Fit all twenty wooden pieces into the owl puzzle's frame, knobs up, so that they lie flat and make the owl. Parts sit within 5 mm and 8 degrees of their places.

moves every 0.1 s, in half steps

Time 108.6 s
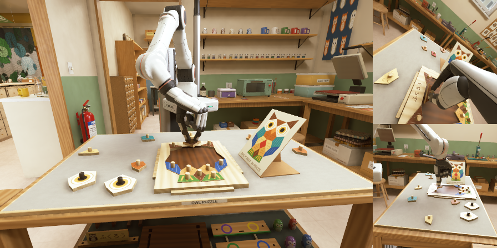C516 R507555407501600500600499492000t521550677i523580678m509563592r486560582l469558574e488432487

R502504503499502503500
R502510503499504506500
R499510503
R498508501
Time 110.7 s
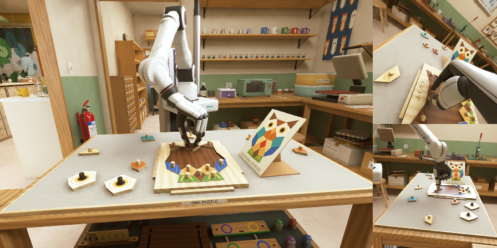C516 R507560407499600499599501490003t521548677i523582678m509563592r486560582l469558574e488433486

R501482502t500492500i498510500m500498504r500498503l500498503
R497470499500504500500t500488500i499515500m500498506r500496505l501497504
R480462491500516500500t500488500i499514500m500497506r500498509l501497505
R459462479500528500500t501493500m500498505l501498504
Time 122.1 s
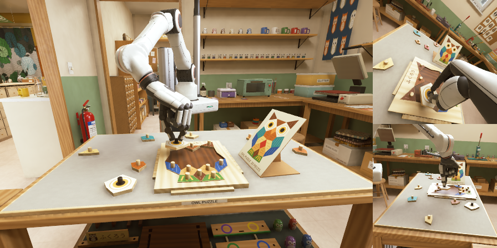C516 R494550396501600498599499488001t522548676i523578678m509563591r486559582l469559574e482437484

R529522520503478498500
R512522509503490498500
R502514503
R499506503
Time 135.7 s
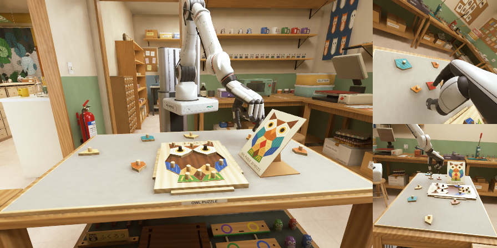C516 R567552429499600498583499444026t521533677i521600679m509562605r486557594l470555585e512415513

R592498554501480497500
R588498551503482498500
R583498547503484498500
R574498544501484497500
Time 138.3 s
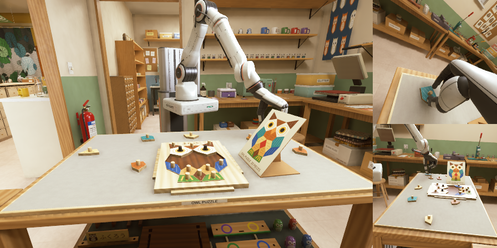C516 R600561449501600499593499464013t522541677i522589678m509562605r486557594l470555585e526419511

R498510504t499504500i500495500
R499504503t500504500i501494500
Rt500505500i501494500
Rt500505500i500494500
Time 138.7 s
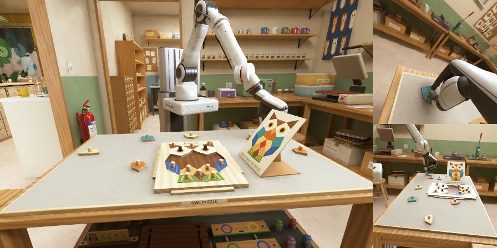C516 R600562449501600499593499464005t521546677i523583678m509562606r486557594l470555585e527420510

Rt500505500i500494500
Rt500505500i501494500
Rt500502499i500497499
Rt500505498i501494497m500500497r500500498l501500498
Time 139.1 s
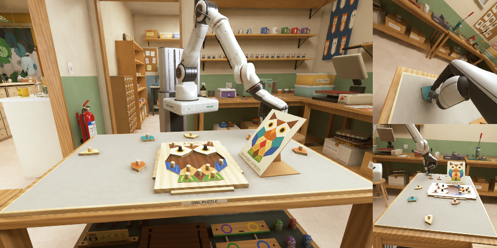C516 R600562449501600499593499464001t521548677i523579679m509562605r486557594l470555584e527420510

Rt500506498i501493497m500499495r500500496l501501496
Rt501508498i501493498r500500496
R496496500m500500495r500500496l501501496
R492484498m500500495r500500496l501501497
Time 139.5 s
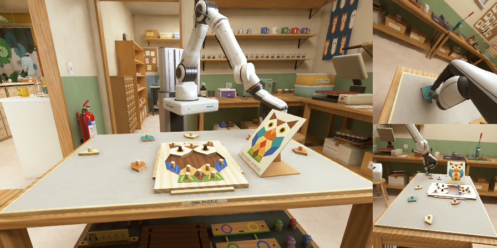C516 R600562449501600499593499464000t521549676i523579678m509562600r486557589l470556580e527420510

R487468494500502500500r500501496l500501497
R476448484502508499500m500500496r500501496l500501497
R462436476502512499500m500500496r500501496l500501497
R441438461502520499500
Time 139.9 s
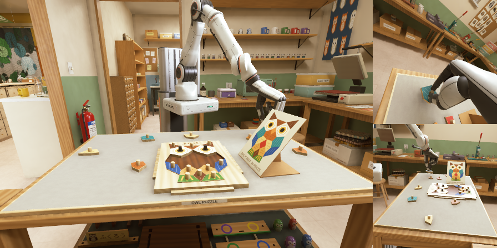C516 R594550445502600500591498458000t521549677i523579678m509562594r486558583l469558575e521416515

R424448449502528499500m500501497r499502498l500501498
R414456440503534498500
R409458436504540500500
R407464437504546500500
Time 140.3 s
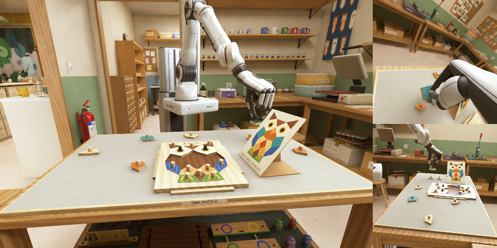C516 R578542434504600502579498438001t521549677i523579678m509563592r485560582l469559574e513412520

R410468438502550499500
R417474446500548500500
R426480449500546500500
R436486457500544500500
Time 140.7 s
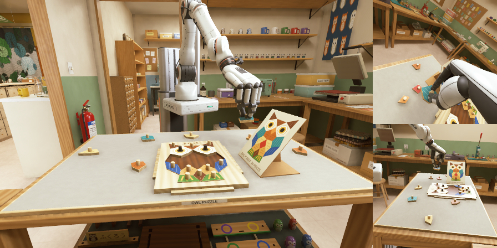C516 R559536420507600502549498413001t521549677i523579678m509563592r485560582l469559574e508411523

R445492464501540502500
R452494468500534500500
R457496472498530501500
R460498478498528501500
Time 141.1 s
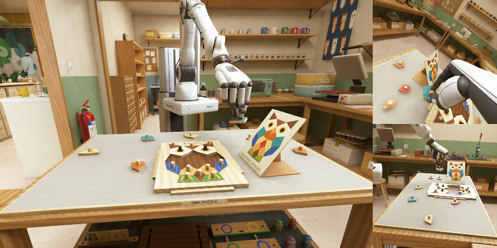C516 R549535413508600501525499403001t521549677i523579678m509563592r485560582l469559574e507411523

R460498478498528501500
R460500478500528500500
R460500478500528500500
R459500476500532500500
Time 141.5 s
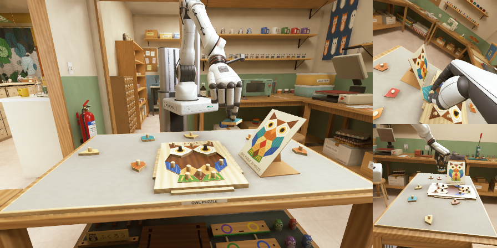C516 R541535409510600500504499400001t521549677i523579678m509563592r485560582l469559574e507411522

R456500475498534501500
R450504472498538501500
R438508468500546500500
R430510463499552498500
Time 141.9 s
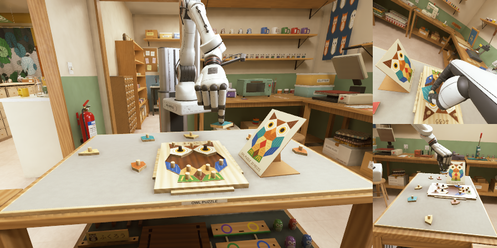C516 R532536403510599497478500403001t521549677i523579678m509563592r485560582l469559574e507412518

R421516460497558499500
R407524456497564499500
R400532456497568499500
R399534459496566500500
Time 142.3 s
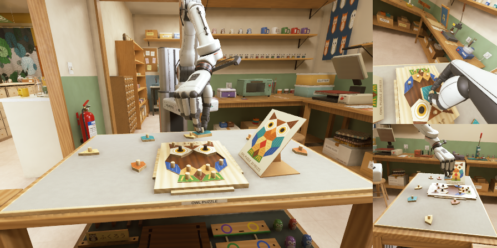C516 R513541393510599492437500422001t521549677i523579678m509563592r485560582l469559574e507417508

R407534464496560500500
R415534468497552502500
R430532475497542502500
R446532482498532501500
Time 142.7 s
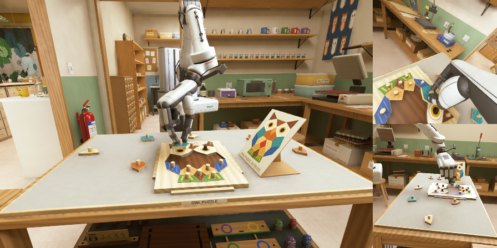C516 R493549385507599486411500455001t521549677i523579678m509563592r485560582l469559574e506424496

R468530489498520501500
R483528496499510503500t502507498r500501499
R494518499
R499508503
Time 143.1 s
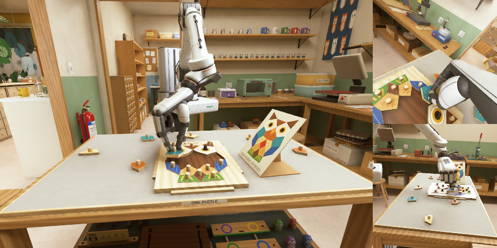C516 R490554384505599486408499461001t522549676i523579679m509563592r486560581l469559574e506428491

R501500502
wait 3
R499498503
hold
R500498504
hold
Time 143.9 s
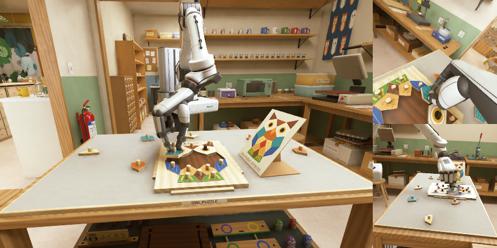C516 R490554384505599486408499461001t522549676i523579679m509563592r486560581l469559574e506428491

hold
hold
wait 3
R504502502498506504500
R506506506497510507500
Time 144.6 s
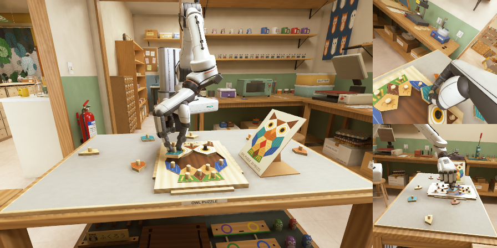C516 R490554384503599485407498462001t522549676i523579679m509563592r486560581l469559574e507429490

R508508505497508507500
R501506502
R498506501
R499506503
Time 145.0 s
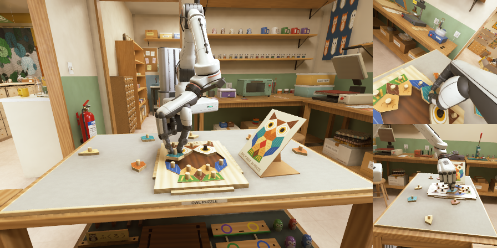C516 R491557384500599484406494466001t522549676i523579679m509563592r486560581l469559574e508430489

R500504504
R499500506
R499500506503500501500
R499500503507500500500
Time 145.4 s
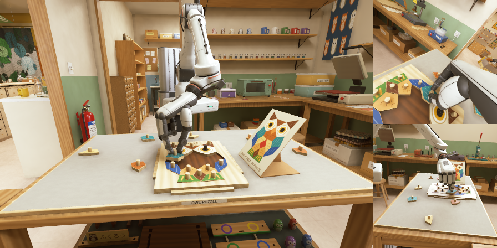C516 R491557385500599485406495466001t522549676i523579679m509563592r486560581l469559574e508430489

R499502498513500502500
R499504494517500501500
R499508494517500501500
R500508496514500500500
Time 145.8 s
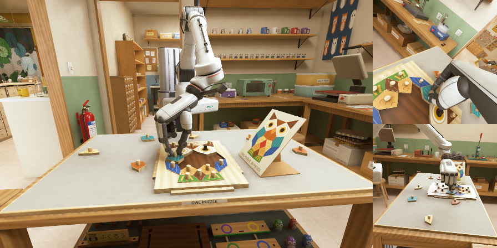C516 R490559384499600497406498465000t522549676i523579679m509563592r486560581l469559574e509434485

R497506499507500500500
R496502500503500501500
hold
R500498500
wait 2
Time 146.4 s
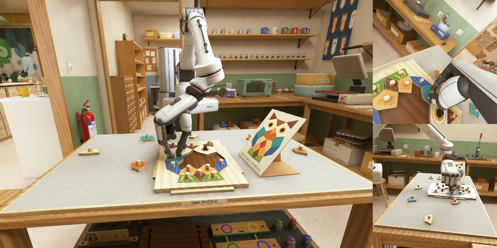C516 R490560384499600500406499465001t522549676i523579679m509563592r486560581l469559574e509436483

Rt501505499i501495498
R499500503t500502500i500498500
Rt500499500i500501500
Rt500499500i500501500
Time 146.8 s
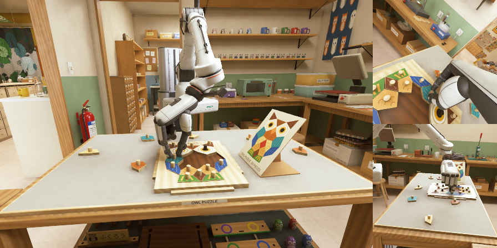C516 R490560384499600500406499465002t522548677i523580679m509563592r486560581l469559574e509436483

Rt500498500i500502500
R501494502t500498500i499503500
R501482502t500495500i499507500m500500502r500499502l500499502
R498472504500502500500t500490500i498513500m500500503r500500504l501498505
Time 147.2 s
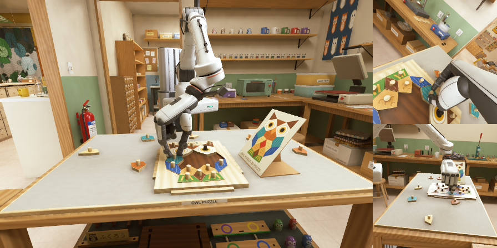C516 R490559384499600500406499465006t521545677i522583679m509563592r486560582l469559574e509436483

R488464519500514500500t500486500i499517500m500496506r500500506l500499505
R478464537500528500500t500490500m500497507r500500505l501498506
R467474560500538500500t500497500m500499506r500500504l501498505
R457488578500544500500r500500503l501498504
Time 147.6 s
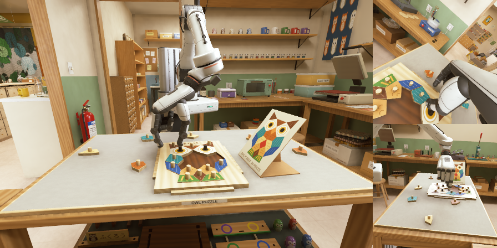C516 R487552389499600499402499479025t521533677i521599679m509560599r486559588l469556581e507432487

R450498590502550499500m500500503r500500503l501500502
R449500593502550499500m500500503r500499502l500500502
R447500594502550499500m500501503r500499502
R450500594503552501500
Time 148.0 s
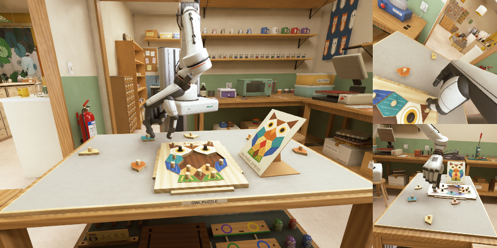C516 R475552410500600499402500519025t521534677i521600679m509560604r486559592l469555585e503427492

R449500593503552501500m499501502r500499501l501500500
R450500590503550501500r500499501
R453498583503544501500r500499501
R461500574503540501500
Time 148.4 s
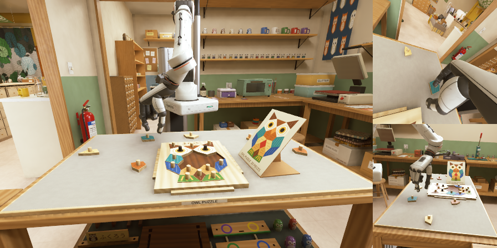C516 R465552429499600499415500553025t521534677i522600679m509561605r486558593l470555585e498424496

R467500560503534501500
R472502550502528499500
R480504536502520499500
R487508525503512501500
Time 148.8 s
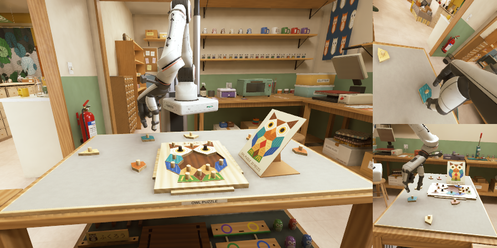C516 R459552439500600500428500570025t522534677i522600679m508561605r486557594l470555585e494422498

R495506510503506501500
R499504506
R499500503500502500500
hold
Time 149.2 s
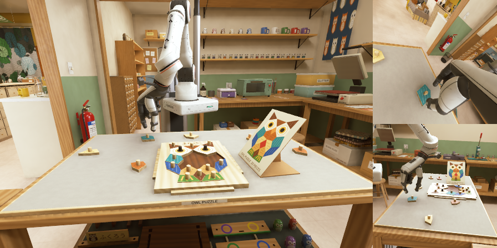C516 R458554441500600501430500572025t522534677i522600679m508561605r486557594l470555585e494423497

hold
hold
R496508500t500506500i500493500
R492518498
R489524497t500506500i500492500
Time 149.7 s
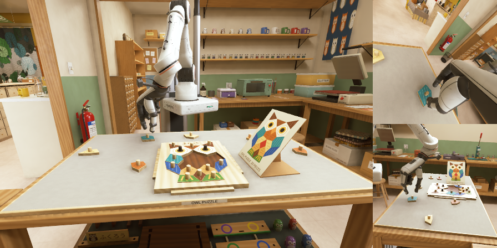C516 R457555441500600501431499572021t522537677i522597679m508561605r486557594l470555585e493424496

R492526498502500499500t500505500i500492500
R496522500t500505500i500492500
R498518501t499505499i500492499
R498510501t500505499i501492499
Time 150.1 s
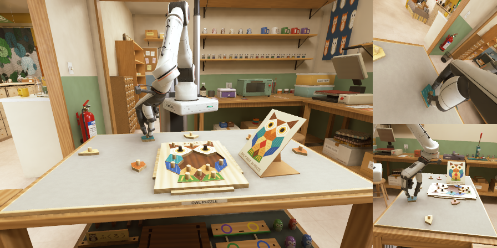C516 R456561440500600502431499572008t522544677i522586679m508561605r486557594l470555585e492427493

R500504500t500504500i501493500
R501500502
R501500502t500503500i501495500
Rt500501500i500498499
